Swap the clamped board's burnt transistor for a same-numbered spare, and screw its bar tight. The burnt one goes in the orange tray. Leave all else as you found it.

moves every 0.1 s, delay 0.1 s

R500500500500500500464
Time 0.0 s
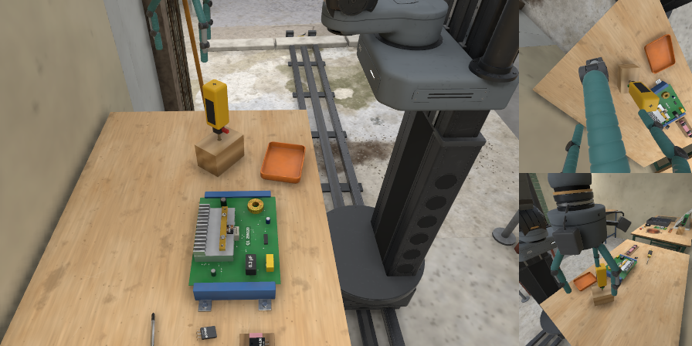C543 R461597462497600497600503504128e517500462

R502500501500493500500
R505500503501481500500
R507500504501474500500
R507500503500472500500
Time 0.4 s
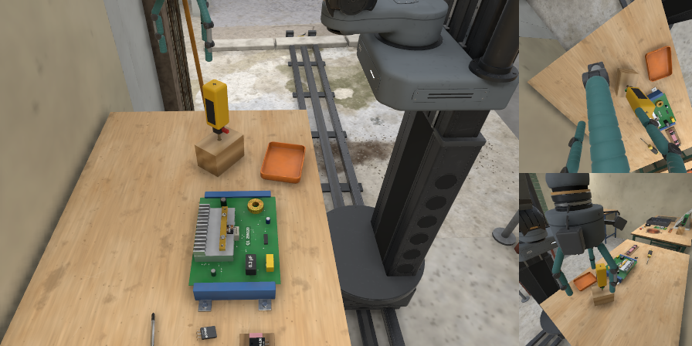C543 R463597463498600497596503528109e519500464

R507501503500472500500
R507501503501472500500
R507500504501472500500
R507500504501473500500
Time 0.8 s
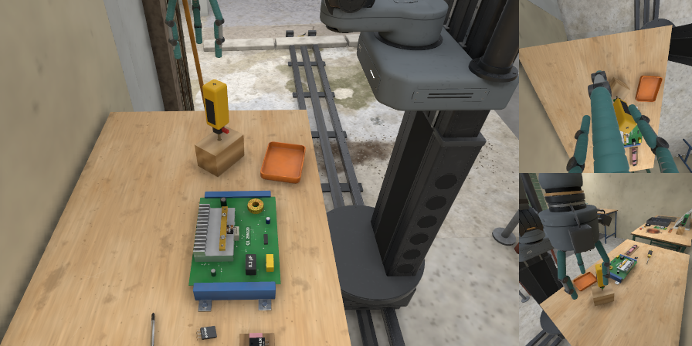C543 R466598464499600497575503566092e520499466

R507500504500473500500
R507501503500472500500
R507501503501472500500
R508500503501473500500
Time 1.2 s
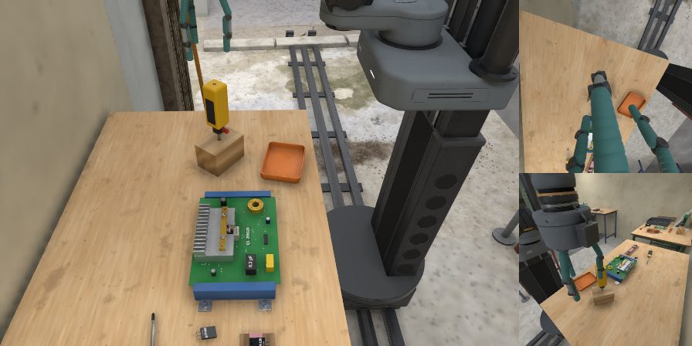C543 R469598466500600498541502591092e523498468

R508500503500473500500
R507500504500472500500
R507501504501472500500
R507500504501473500500
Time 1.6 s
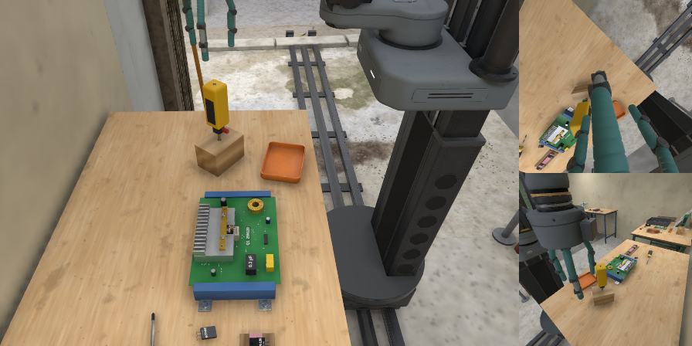C543 R473598468500600499499501600092e525497470

R507500503501473500500
R507500503501472500500
R507501503500472500500
R507501504500473500500
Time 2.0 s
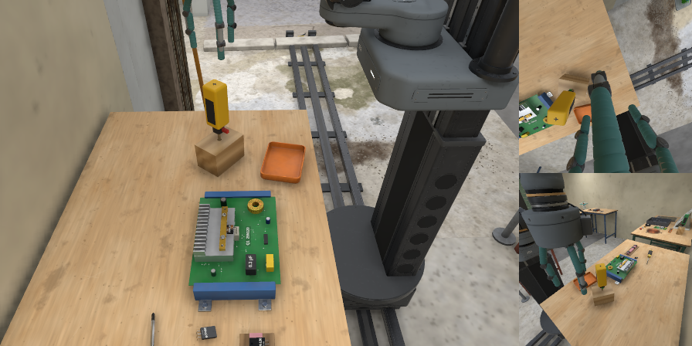C543 R476598469500600500458500591092e528496472

R505500503500480500500
hold
R500500500500499500500
hold
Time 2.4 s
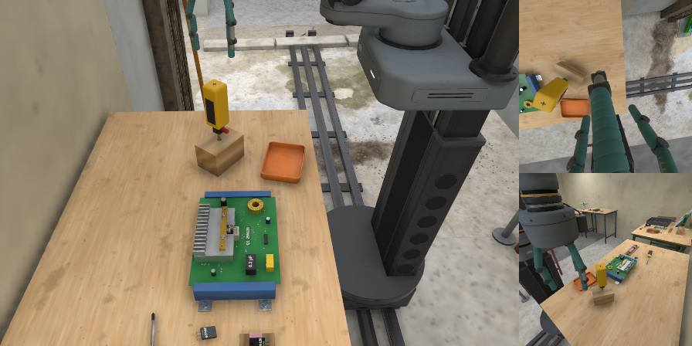C543 R477598470500600500442500581092e529496473

R500500500
B500505500
B500518500
B500534500
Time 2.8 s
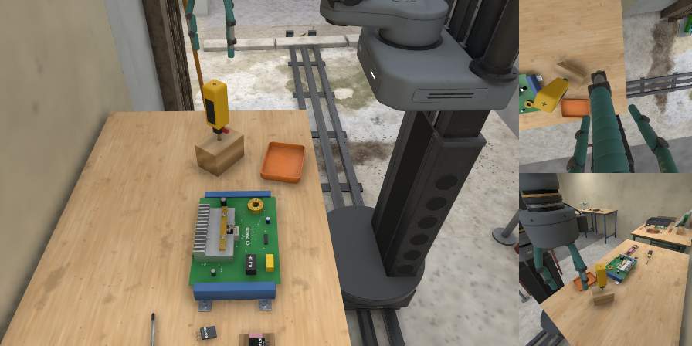C543 R477598468500600499442500582092e529496470

B500546500
B500551501
B500548501
B500538500
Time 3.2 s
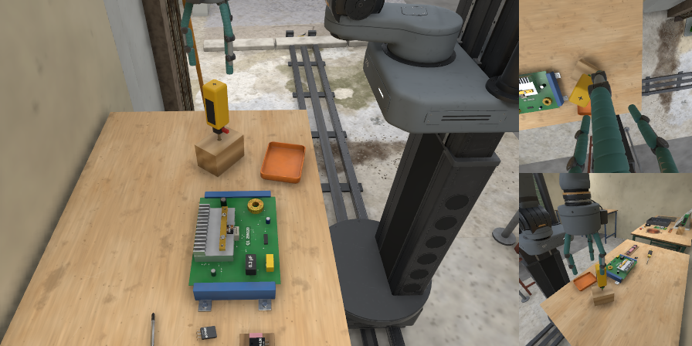C543 R477598445500600500442500581092e529496449

B500523500
hold
hold
hold
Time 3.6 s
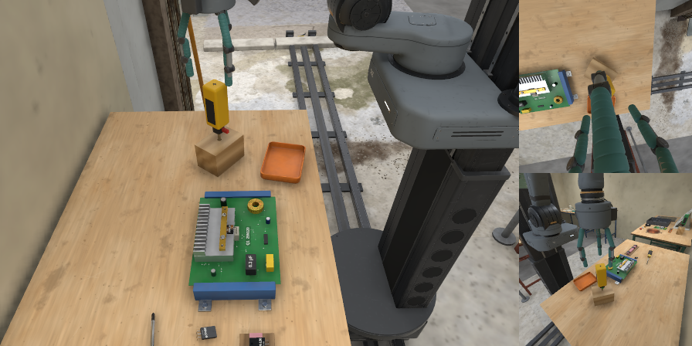C543 R478598439500600500442500582092e529496443

hold
hold
hold
hold
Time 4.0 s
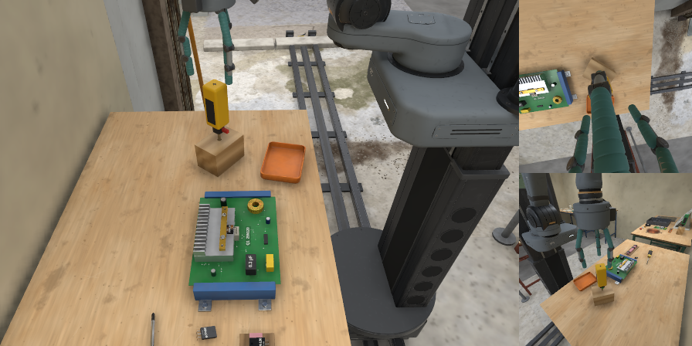C543 R478598440500600500442500582092e529496443

R500508501
R500518500
R500528500
R500534500500499500500
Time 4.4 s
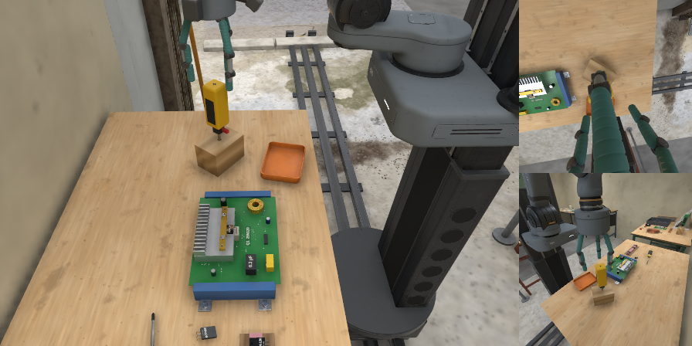C543 R478606440500600500442500581092e525497443

R500539500
R500542500
R500540500
R500536500
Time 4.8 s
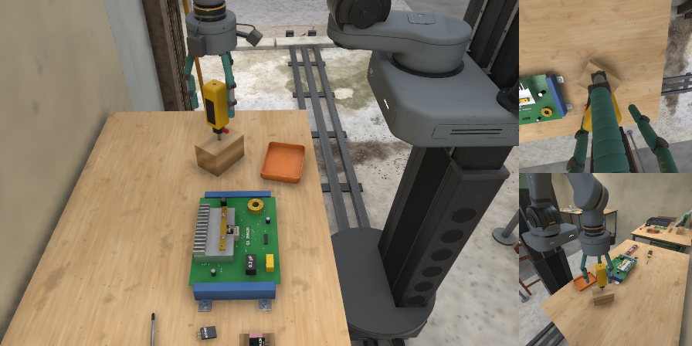C543 R478624440500600500441500581092e513503442

R500529500
R500521500
R500510500
hold
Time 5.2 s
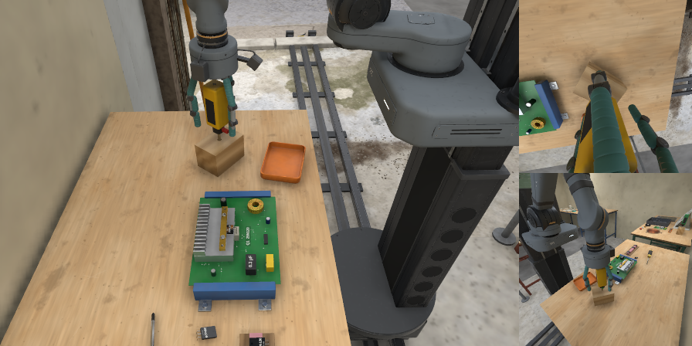C543 R478633440500600500441500581092e506508442

hold
R500500500
hold
R500501500500500499460
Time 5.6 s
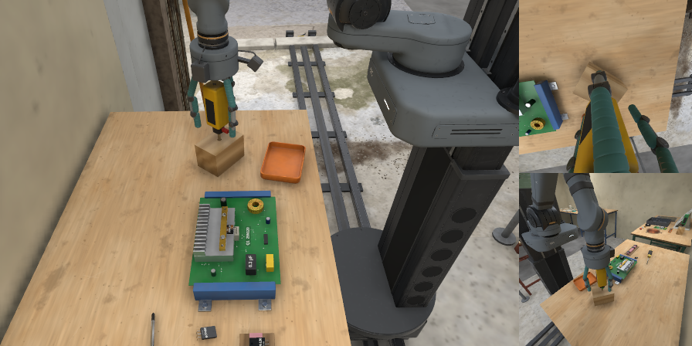C543 R478633440500600500441500581092e506508442

R500501500500500500460
R500501500500500500460
R500500500500500500460
R500500500501500500460
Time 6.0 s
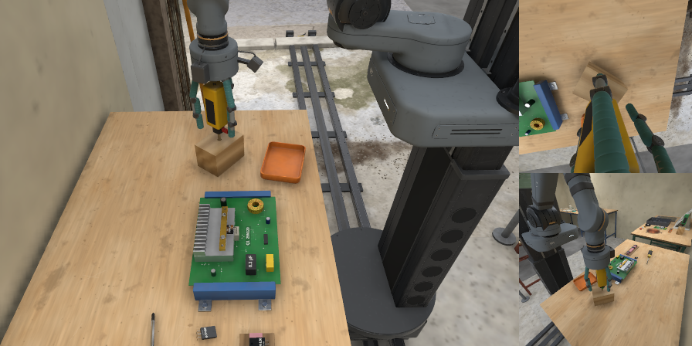C543 R478633440500600500441500581073e506508442

R500500500500500500460
R499500500500500500460
R500500501500500500490
R501500500500500500490
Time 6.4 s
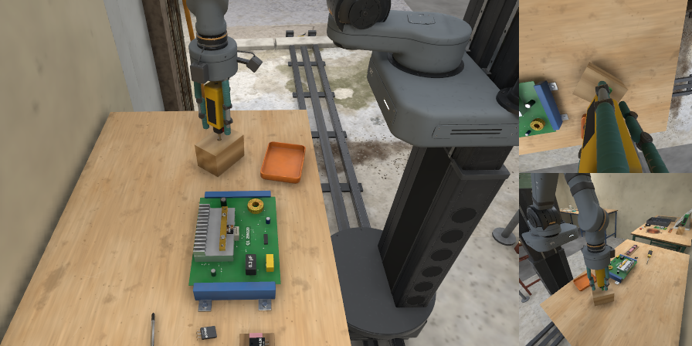C543 R477633440500600500441500581051e506508441

R501500500500500500490
R501500500500500500490
hold
R501494500
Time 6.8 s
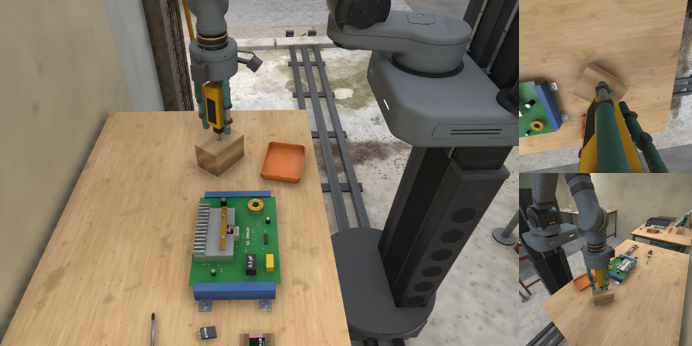C543 R477633440500600500441500581051e506508441

R501483501
R499470501
R498459501
R499457500
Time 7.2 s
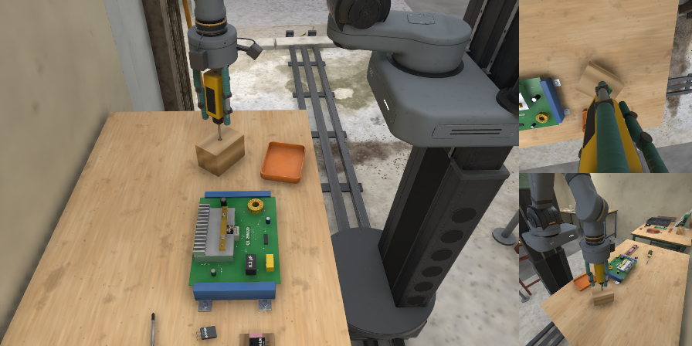C543 R477622440500600500441500581051e515502442

R499465498
R500478490
R502490479
R503498466
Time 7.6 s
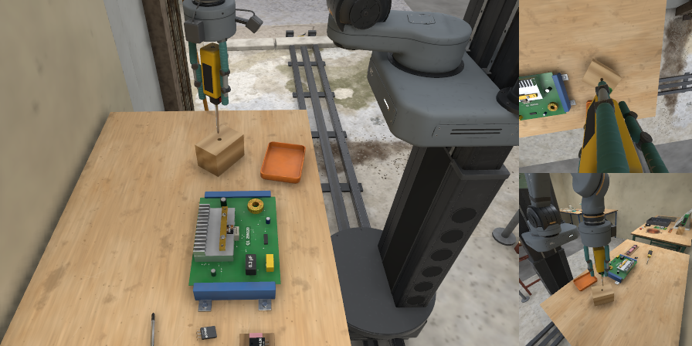C543 R478611436500600500441500581051e522499440

R504501455
R505502448
R506502446
R506501446
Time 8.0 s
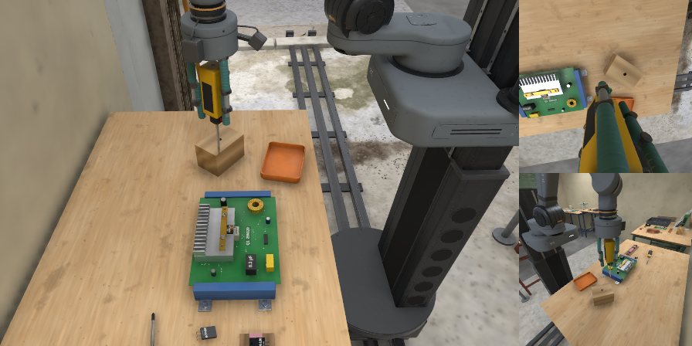C543 R480612414500600501441499581051e522499427

R506501446
R506501447
R505501448
R505501455
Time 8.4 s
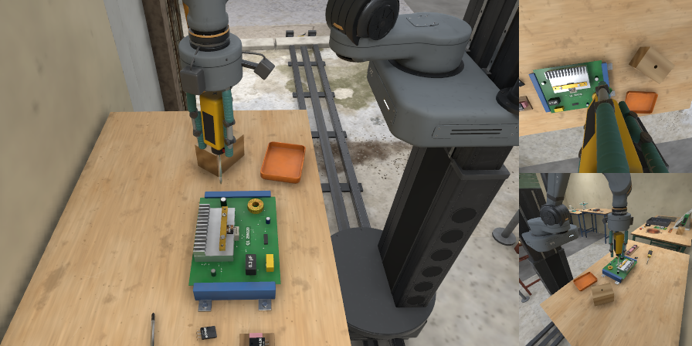C543 R482613390500600501442499581051e521501413

R504500466
R502500479
R501499491
hold
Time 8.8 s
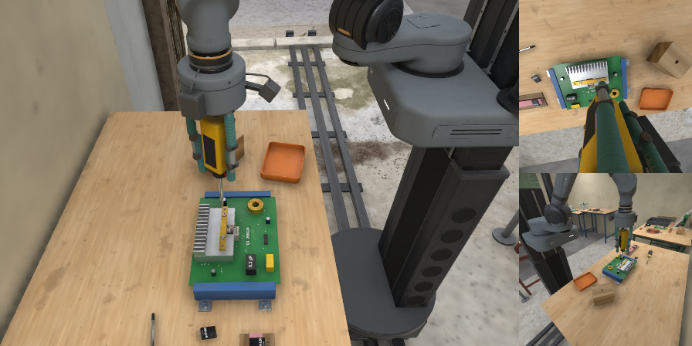C543 R484614380500600501441499581051e521503406

R500499501
hold
R500503500500500499500
R499509500501500498500
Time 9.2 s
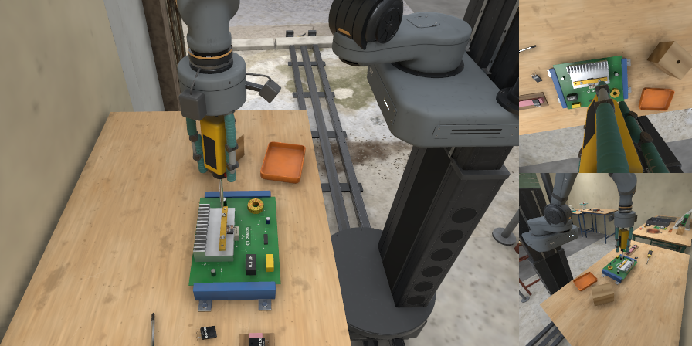C543 R484614380501600500441500581051e520503406

R499512500501500498500
R499510499
R500506500
R501505501
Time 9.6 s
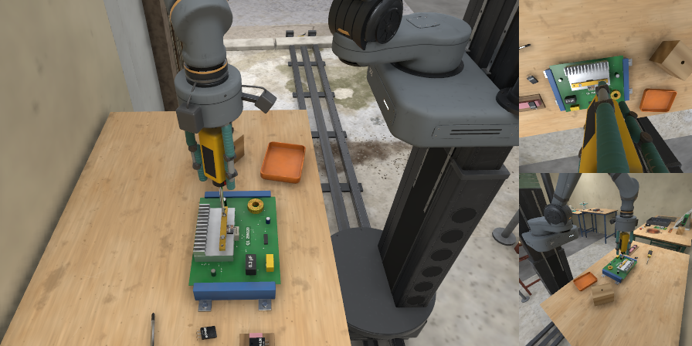C543 R483619380503600501441501581051e517505404

R500505501
hold
hold
hold
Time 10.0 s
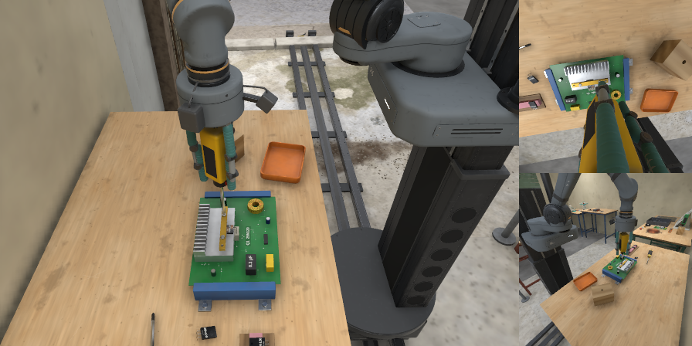C543 R483619380503600500441501581051e517505404

hold
hold
hold
hold
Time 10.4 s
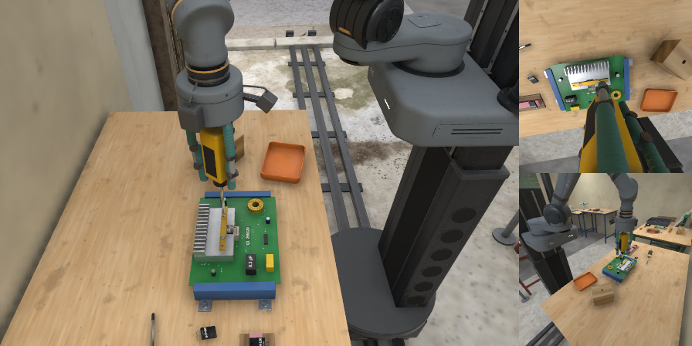C543 R483618380502600500442501581051e517505404

hold
hold
hold
hold
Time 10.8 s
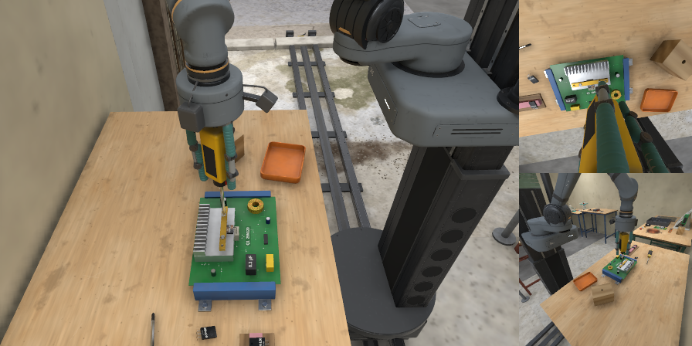C543 R483618380502600500442501581051e517505404

R500505500
hold
hold
hold
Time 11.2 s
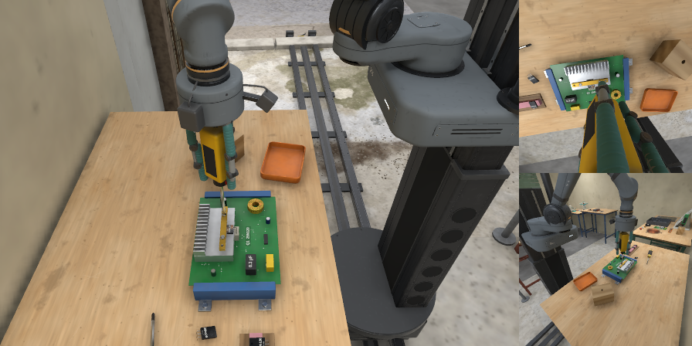C543 R483618380502600501442501581051e517505404

hold
R499505500
hold
hold
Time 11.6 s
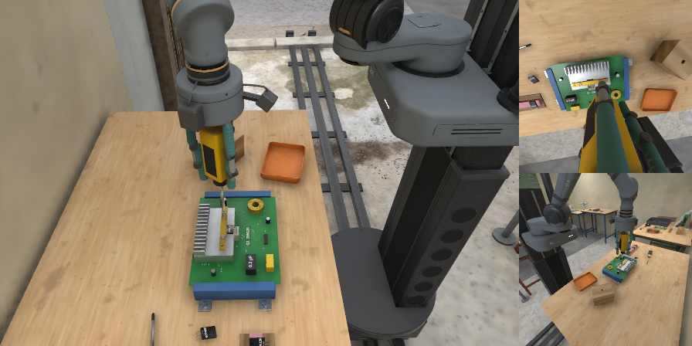C543 R483618380503600501442501581051e517505404

hold
hold
hold
R500505501
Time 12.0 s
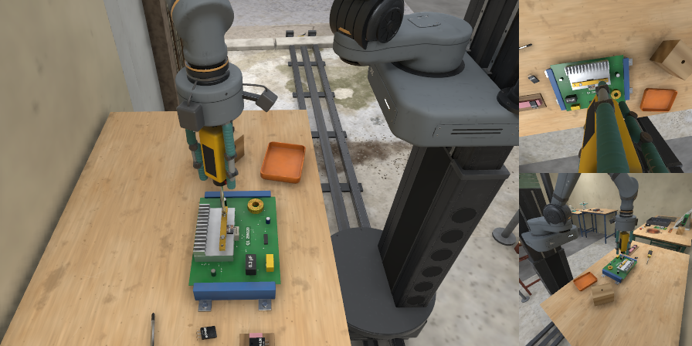C543 R483618380502600501442501581051e517505404

hold
hold
hold
hold
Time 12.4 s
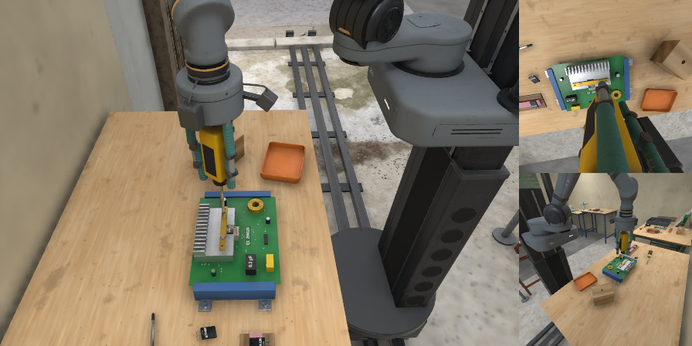C543 R483618380502600500441501581051e518505404

hold
hold
R500506501
hold
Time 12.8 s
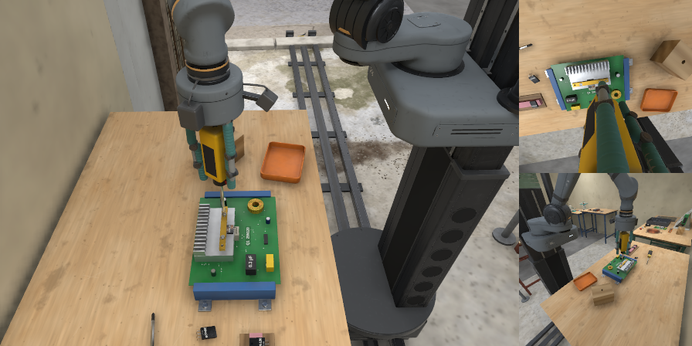C543 R483618380502600500441501581051e518505404

hold
hold
hold
hold
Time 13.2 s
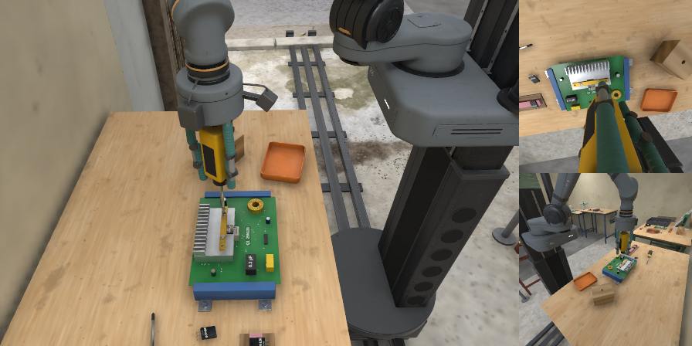C543 R483618380502600500441501581051e518505404

hold
hold
hold
hold
